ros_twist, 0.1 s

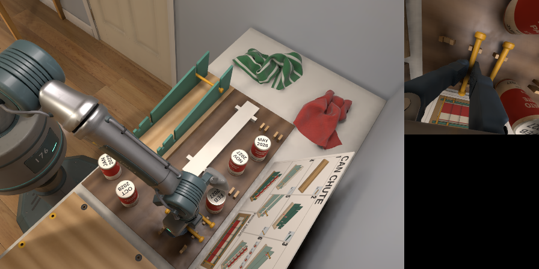R 709 -83 27, 0 0 -100, 33 94 0, 8. Base. Camera 786 -282 885, -13 50 -86, 94 33 5

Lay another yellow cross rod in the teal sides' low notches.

twist: {linear: {x: -0.003, y: -0.003, z: 0.014}, angular: {x: 0.00, y: 0.00, z: 0.00}}
gripper: {position: 0.000}
cmd_vel: {linear: {x: 0.000, y: 0.000}, angular: {z: 0.00}}
